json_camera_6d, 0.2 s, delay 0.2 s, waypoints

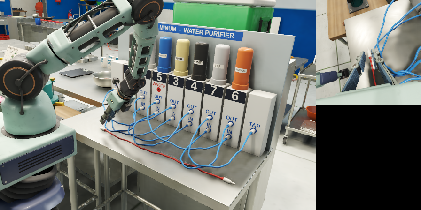R -227 61 1195, -51 57 64, 64 -25 73, 22. Base. Camera 563, 5 -93 -36
{"arm": {"position": [-0.227, 0.061, 1.195], "rotation": [-0.579, -0.780, 0.236, 0.635, -0.251, 0.731], "gripper": 0.022}, "base": [0.000, 0.000, 0.000]}

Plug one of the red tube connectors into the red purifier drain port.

{"arm": {"position": [-0.228, 0.065, 1.196], "rotation": [-0.580, -0.779, 0.238, 0.637, -0.252, 0.728], "gripper": 0.022}, "base": [0.001, 0.000, 0.001]}
